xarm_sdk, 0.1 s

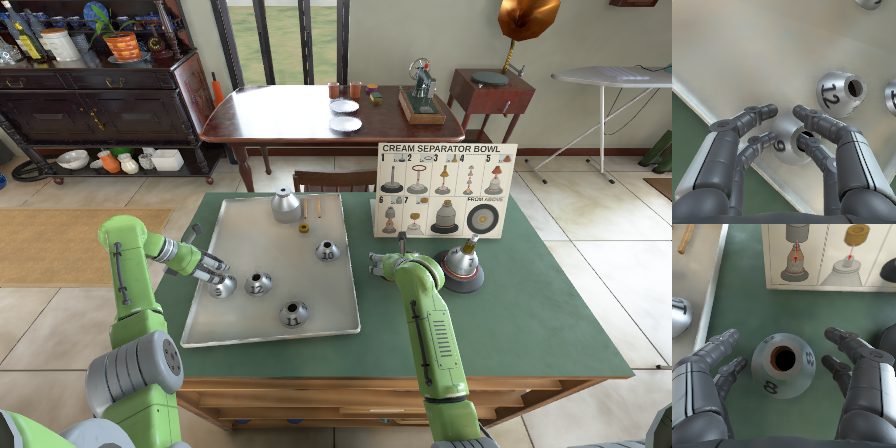R 600 -164 37, 70 2 -71, 4 -100 1, 94, tips 19 -57 147, 18 54 147, -18 54 147, -18 -54 147. L 566 332 41, 24 -46 -85, -64 -74 22, 16, tips 18 17 146, 18 -15 147, -18 -15 147, -18 17 146. Base. Camera 115 1 693, 70 0 -72, 0 -100 0
right.set_servo_cartesian([600.5, -164.2, 36.7, 179.5, -44.8, 2.7])
right.set_gripper_position(636)
right.move_thumb(18.6, -56.8, 147.0)
right.move_index(18.4, 53.5, 146.9)
right.move_middle(-18.4, 54.1, 146.8)
right.move_ring(-18.4, -54.1, 146.9)
left.set_servo_cartesian([566.3, 332.3, 41.0, 165.8, -28.3, -34.2])
left.set_gripper_position(105)
left.move_thumb(18.4, 16.6, 146.1)
left.move_index(18.4, -14.9, 146.8)
left.move_middle(-18.4, -15.4, 146.5)
left.move_ring(-18.4, 16.8, 146.4)
base.move(0.0, 0.0, 0.0)

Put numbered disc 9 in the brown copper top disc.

right.set_servo_cartesian([599.4, -164.2, 36.8, 179.5, -44.8, 2.6])
right.set_gripper_position(607)
right.move_thumb(18.6, -52.8, 147.0)
right.move_index(18.4, 52.4, 146.9)
right.move_middle(-18.4, 53.1, 146.9)
right.move_ring(-18.4, -53.2, 146.9)
left.set_servo_cartesian([566.4, 332.1, 41.0, 165.7, -28.2, -34.1])
left.set_gripper_position(45)
left.move_thumb(18.4, 12.6, 146.1)
left.move_index(18.4, -8.9, 146.8)
left.move_middle(-18.4, -10.4, 146.5)
left.move_ring(-18.4, 11.9, 146.4)
